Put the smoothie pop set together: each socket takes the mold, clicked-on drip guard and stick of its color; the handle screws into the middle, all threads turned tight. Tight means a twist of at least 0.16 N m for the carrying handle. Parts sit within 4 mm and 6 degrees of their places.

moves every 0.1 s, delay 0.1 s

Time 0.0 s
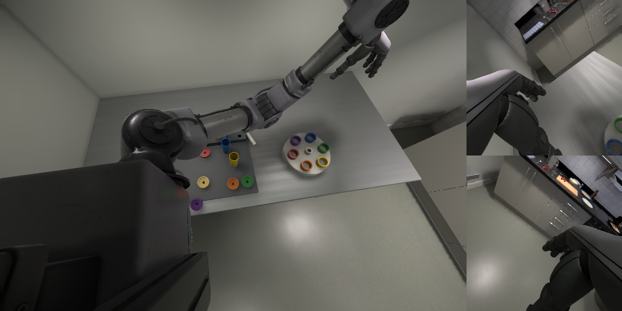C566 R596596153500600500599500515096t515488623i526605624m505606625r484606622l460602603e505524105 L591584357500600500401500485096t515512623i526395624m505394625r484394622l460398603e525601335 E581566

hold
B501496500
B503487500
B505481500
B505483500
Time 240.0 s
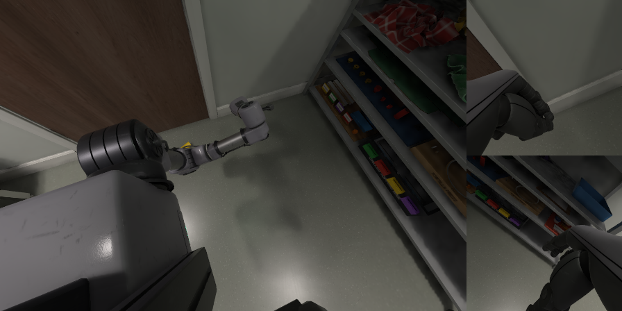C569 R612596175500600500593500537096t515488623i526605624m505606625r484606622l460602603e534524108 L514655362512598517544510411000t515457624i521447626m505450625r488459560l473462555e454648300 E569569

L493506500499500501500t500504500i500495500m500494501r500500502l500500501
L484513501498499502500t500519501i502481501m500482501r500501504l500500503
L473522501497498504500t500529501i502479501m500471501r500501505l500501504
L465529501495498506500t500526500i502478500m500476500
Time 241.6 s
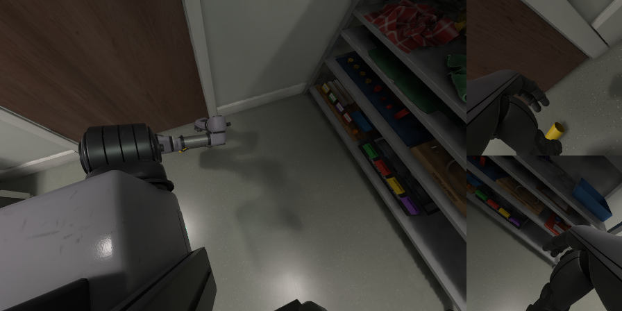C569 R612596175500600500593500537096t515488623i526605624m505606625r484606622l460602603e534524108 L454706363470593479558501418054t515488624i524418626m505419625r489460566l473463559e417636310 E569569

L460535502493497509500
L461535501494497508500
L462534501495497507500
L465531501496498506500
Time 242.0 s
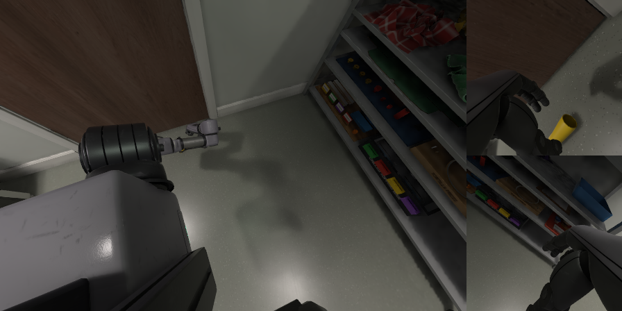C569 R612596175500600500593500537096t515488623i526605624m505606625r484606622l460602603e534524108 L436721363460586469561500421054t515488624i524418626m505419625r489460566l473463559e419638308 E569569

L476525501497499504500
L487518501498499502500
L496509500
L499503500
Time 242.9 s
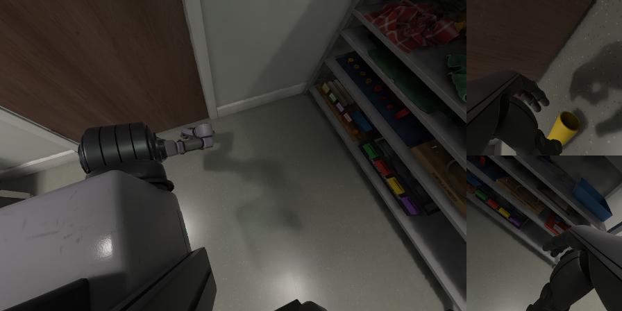C569 R612596175500600500593500537096t515488623i526605624m505606625r484606622l460602603e534524108 L429729364457583465563500422054t515488624i524418626m505419625r489460566l473463559e424640308 E569569

hold
L500500501
hold
hold
L499506499
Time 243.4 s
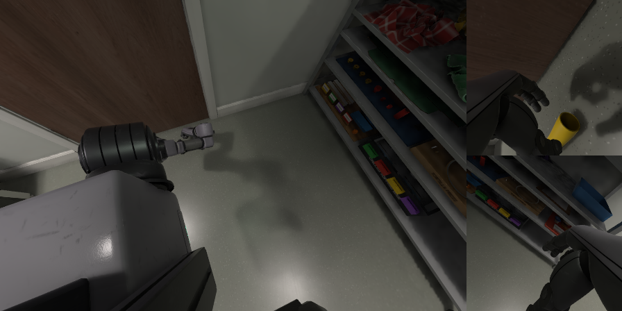C569 R612596175500600500593500537096t515488623i526605624m505606625r484606622l460602603e534524108 L429729364457583465563500422054t515488624i524418626m505419625r489460566l473463559e424640308 E569569

L497513497
L496518495
L496520494t500496500i500502500m500502500
L496518495t500493500i500505500m500505500
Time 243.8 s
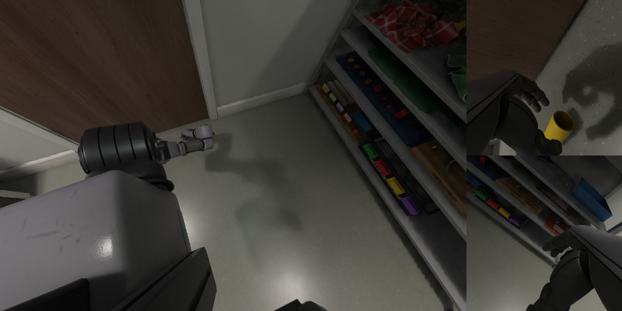C569 R612596175500600500593500537096t515488623i526605624m505606625r484606622l460602603e534524108 L427734363457583465563500422054t515488624i524418626m505419625r489460566l473463559e427642307 E569569

L497513497
L499506499t500495500i500505500m500505500
Lt500496500i499505500m500505500
Lt500496500i499506500m500505500
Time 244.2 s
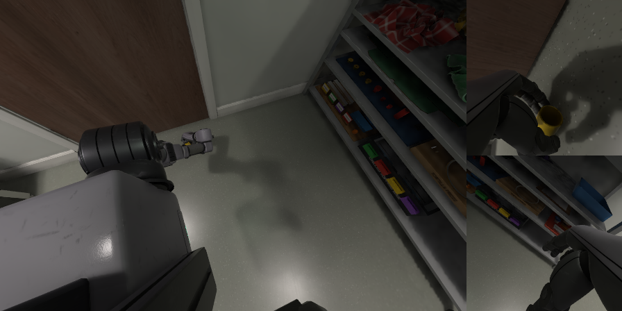C569 R612596175500600500593500537096t515488623i526605624m505606625r484606622l460602603e534524108 L426740361457583465563500422041t515481625i523424626m505425625r489460566l473463559e432644306 E569569

Lt500496500i499506500m500505500
Lt500496500i499506500m500505500
Lt500500499i500501500m500505500
Lt500496499i500503499m500501499
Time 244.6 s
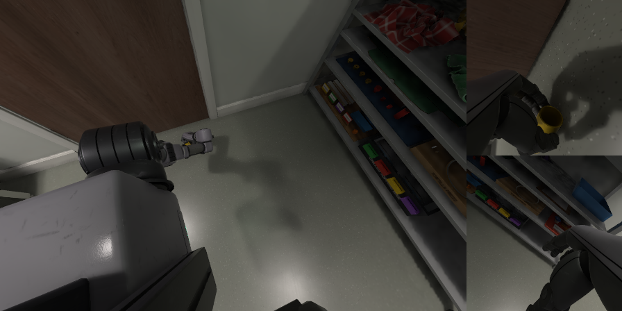C569 R612596175500600500593500537096t515488623i526605624m505606625r484606622l460602603e534524108 L426740361457583465563500422033t515478625i523430626m505430625r489460566l473463559e432644305 E569569

Lt501488498i500505499m500503499r500500498l500499499
Lt502481496i499509498m500506498r500500497l500500497
Lt502480495m500508497
L500499500i499511497m500509497r500500497l500500498
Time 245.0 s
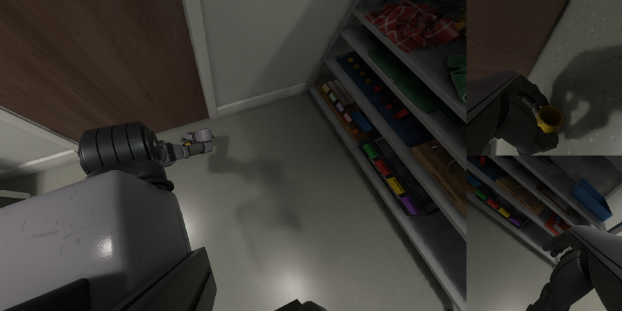C569 R612596175500600500593500537096t515488623i526605624m505606625r484606622l460602603e534524108 L426740361457583465563500422031t515476624i523430626m505430625r489460564l473462557e432644305 E569569

L500490501r500500497l500500498
L502480501501500500500m500509497l500500498
L512471505504499498500r500500497l500500498
L524465508506497496500
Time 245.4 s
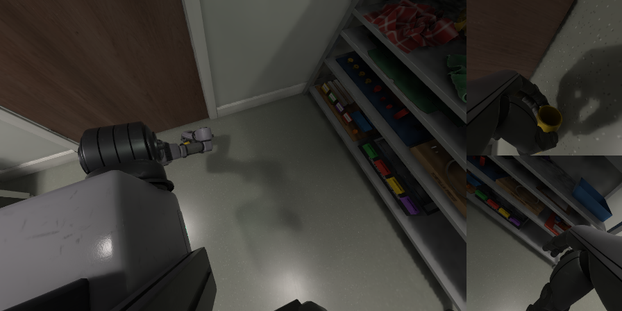C569 R612596175500600500593500537096t515488623i526605624m505606625r484606622l460602603e534524108 L427734362457584466563501422030t515476624i522431625m505431625r489460560l473462555e424641306 E569569

L535463512509496494500r500499497l500499498
L540464513510496493500
L542464513511496493500
L540466512511495492500r500499499l500499498
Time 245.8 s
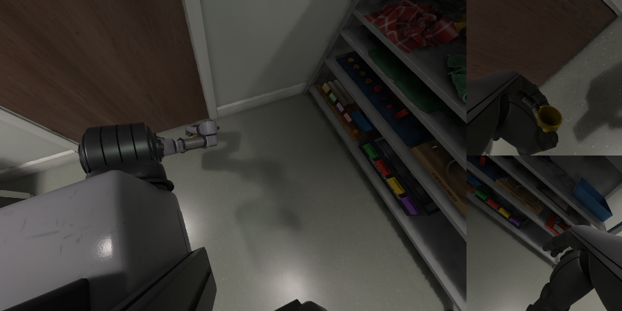C569 R612596175500600500593500537096t515488623i526605624m505606625r484606622l460602603e534524108 L443718367467592477567505426030t515476624i522431625m505431625r488459557l473462553e421638310 E569569

L540466513513495491500
L540465513513495491500
L540465512513495491500r500499499l500499499
L541465512514494490500
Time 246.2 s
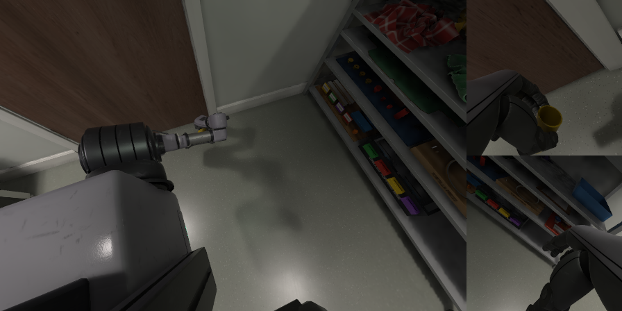C569 R612596175500600500593500537096t515488623i526605624m505606625r484606622l460602603e534524108 L460703373481598493573510433030t515476624i522431625m505431625r488458556l472461551e424638313 E569569

L540466510515494490500
L539466508515494490500
L539465506515494490500
L540464504515494490500
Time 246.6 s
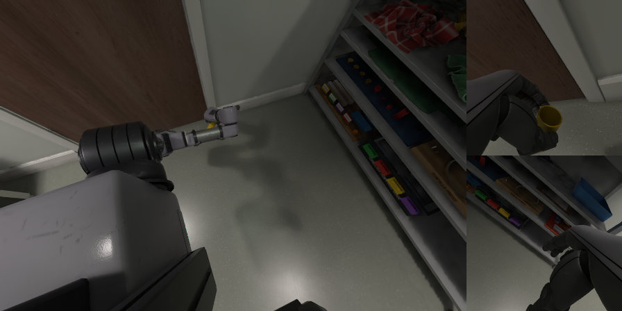C569 R612596175500600500593500537096t515488623i526605624m505606625r484606622l460602603e534524108 L478688378495599515581512442030t515476624i522431625m505431625r488457556l472460550e433641314 E569569

L540464502515495490500
L540464500515495490500
L539464497515494490500
L539464495515494491500
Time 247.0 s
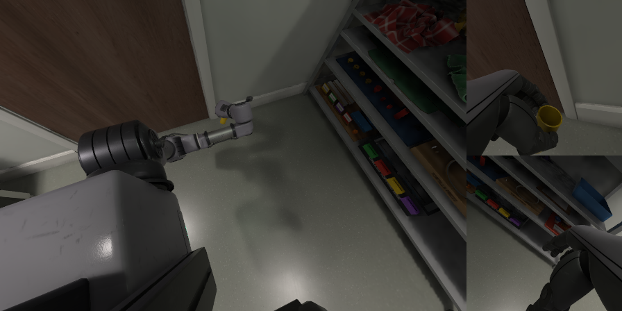C569 R612596175500600500593500537096t515488623i526605624m505606625r484606622l460602603e534524108 L496672380508593536587512452030t515476624i522431625m505431625r488457556l472460550e447645309 E569569

L539464493514495491500
L539463492514495491500
L538463491514495491500
L538464490513495491500
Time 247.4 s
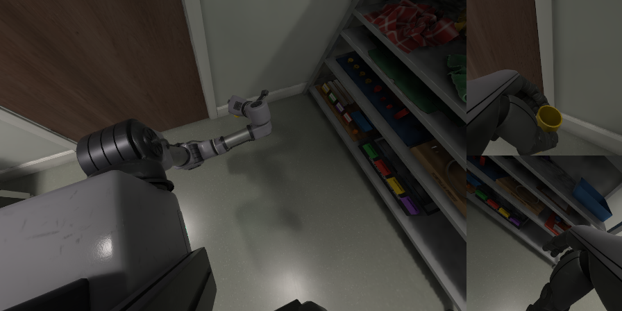C569 R612596175500600500593500537096t515488623i526605624m505606625r484606622l460602603e534524108 L511657378515583554592509461030t515476624i522431625m505431625r488457556l472460550e461647304 E569569

L538464490512496491500
L538463490512496492500
L536465491511496493500
L535467491510497494500
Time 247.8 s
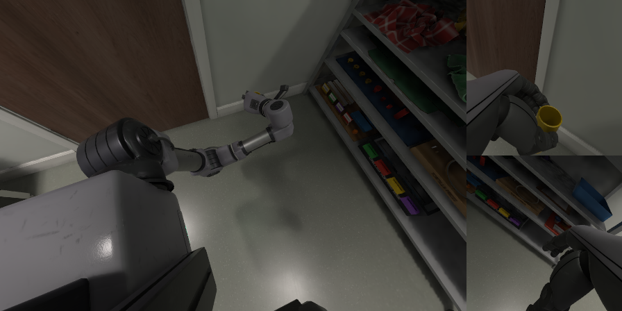C569 R612596175500600500593500537096t515488623i526605624m505606625r484606622l460602603e534524108 L530639374521568571595503469030t515476624i522431625m505431625r488457556l472460550e484643296 E569569

L527474493507498495500
L517484496504499497500
L507492499
hold
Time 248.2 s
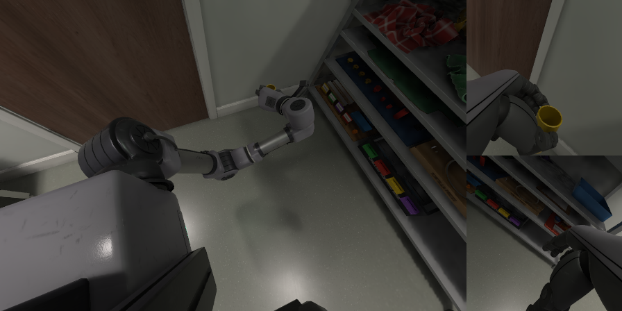C569 R612596175500600500593500537096t515488623i526605624m505606625r484606622l460602603e534524108 L540628371522560577596500472030t515476624i522431625m505431625r488457556l472460550e493640293 E569569

hold
L500501500
hold
R500498500 L500499500
R500496500e500495500 L500496500e500496500
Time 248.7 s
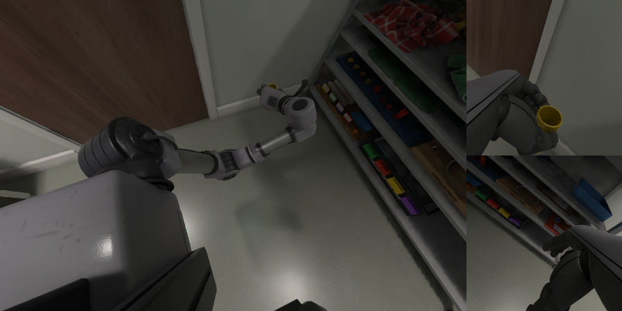C569 R612596175500600500593500537096t515488623i526605624m505606625r484606622l460602603e534524108 L540628371522559577596500472030t515476624i522431625m505431625r488457556l472460550e493640293 E569569

R500492500e500491500 L500492500e500491500
R501489500e501488500 L500489500e500488500
R500486500e500486500 L500486500e500485500
R500483500e500483500 L500483500e500482500
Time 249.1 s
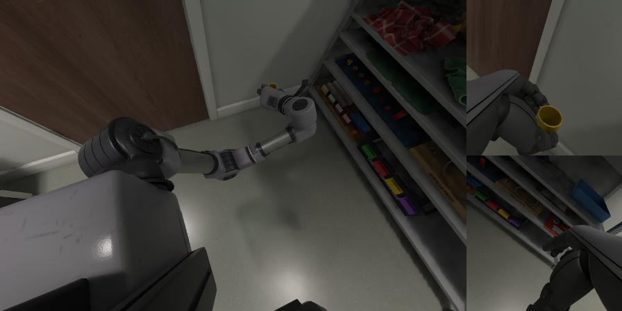C568 R612596177500600500593500536096t515488623i526605624m505606625r484606622l460602603e533523110 L541628373522560577596500472030t515476624i522431625m505431625r488457556l472460550e493639296 E569569

R500480500e500480500 L500480500e500480500
R500477500e499477501 L500477500e501479500
R500474500e498475502 L500474500e502478501
R500477500e499477501 L500476500e502479501
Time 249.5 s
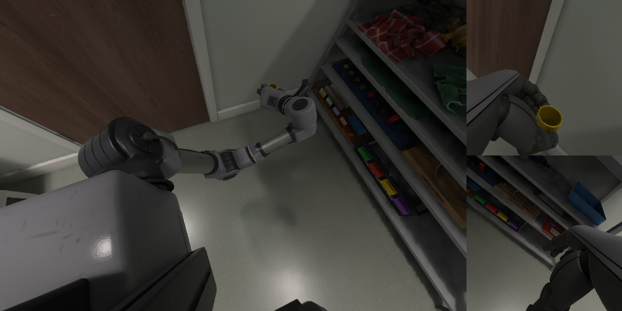C568 R611595177500600500593500537096t515488623i526605624m505606625r484606622l460602603e532521111 L539626374522560577596500472030t515476624i522431625m505431625r488457556l472460550e492638296 E569569

R500477500e499478501 L500477500e501478501
R500480500e500479500 L500480500e500479500
R500480500e501479500 L500480500e500479500
R500481500e500480500 L500480500e500480500
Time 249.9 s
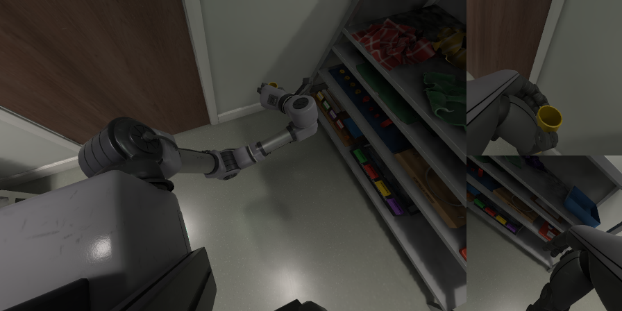C569 R609591177500600500593500537096t515488623i526605624m505606625r484606622l460602603e531518110 L537622373522560577596500472030t515476624i522431625m505431625r488457556l472460550e491634296 E569569

R500479500e500479500 L500479500e501479500
R500478500e500479500 L500478500e501479500
R500479500e500479500 L500479500e500479500
R500479500e500479500 L500479500e500479500
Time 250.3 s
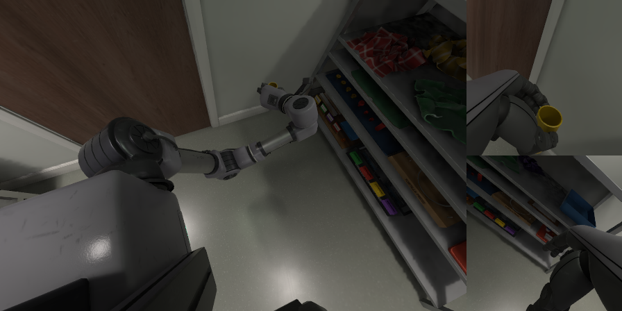C569 R609595174500600500594500535096t515488623i526605624m505606625r484606622l460602603e529522109 L542626372524560577595500470030t515476624i522431625m505431625r488457556l472460550e494638296 E569569

R500480500e500480500 L500480500e500479500
R500481500e501481500 L500481500e500480500
R500479500e500479500 L500479500e500480500
R500479500e500479500 L500479500e500479500
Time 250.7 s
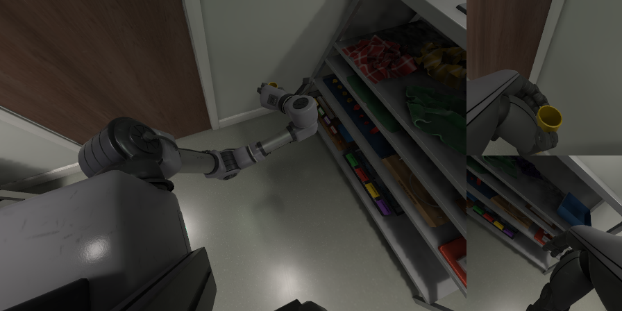C569 R613593170500600500593500536096t515488623i526605624m505606625r484606622l460602603e534520104 L543625367523560577596500471030t515476624i522431625m505431625r488457556l472460550e496636290 E569569

R500480500e501480500 L500480500e500479500
R500479500e500479500 L500479500e500479500
R500479500e500479500 L500479500e500479500
R500479500e500479500 L500479500e500479500
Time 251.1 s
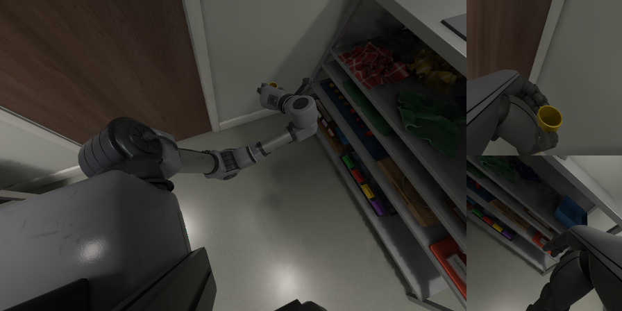C568 R611593175500600500594500535096t515488623i526605624m505606625r484606622l460602603e531520110 L542625373523560577596500471030t515476624i522431625m505431625r488457556l472460550e494637296 E569569

R500481500e501481500 L500481500e500480500
R500479500e500479500 L500479500e501479500
R500479500e500479500 L500479500e500479500
R500479500e500479500 L500479500e500479500
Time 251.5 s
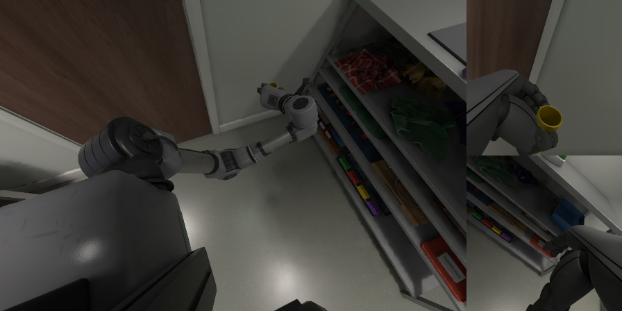C568 R609591176500600500593500536096t515488623i526605624m505606625r484606622l460602603e530518110 L538623373522560577596500472029t515476624i522431625m505431625r488457556l472460550e491635295 E569569

R500480500e500479500 L500479500e500479500
R500479500e500479500 L500479500e501479500
R500480500e500480500 L500480500e500479500
R500479500e500479500 L500480500e500479500
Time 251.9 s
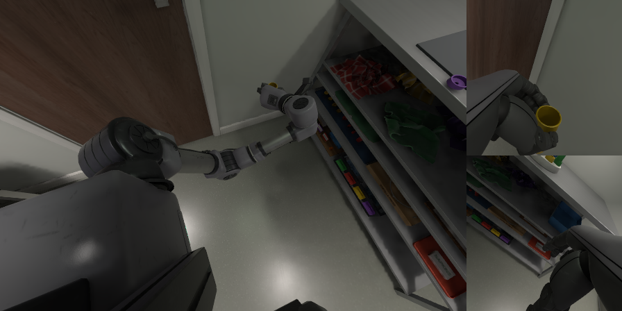C569 R611593174500600500593500536096t515488623i526605624m505606625r484606622l460602603e532520108 L539624371522560577596500472029t515476624i522431625m505431625r488457556l472460550e493636293 E569569

R500479500e500479500 L500479500e500479500
R500479500e500479500 L500479500e500479500
R500478500e500478500 L500478500e501478500
R500479500e500478500 L500478500e501479500
